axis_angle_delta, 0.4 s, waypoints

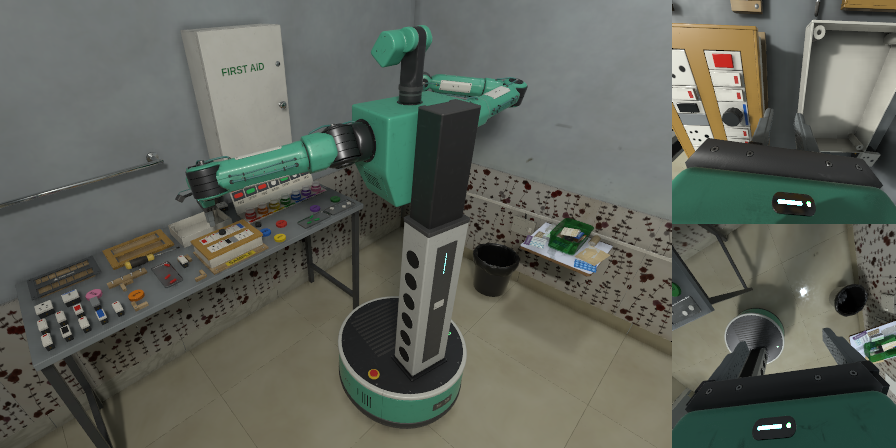R 404 -362 1076, 0 0 -100, -1 -100 0, 110. L 502 620 848, 0 -1 -100, 100 7 0, 31. Base. Camera -867 779 1605, 75 -40 -53, -49 -87 -3

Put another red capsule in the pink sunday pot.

right position: 0.0 0.0 0.0
left position: -6.1 13.9 -0.1; rotation: 0.00 0.03 1.00 15.1
base: 0.0 0.0 0.0
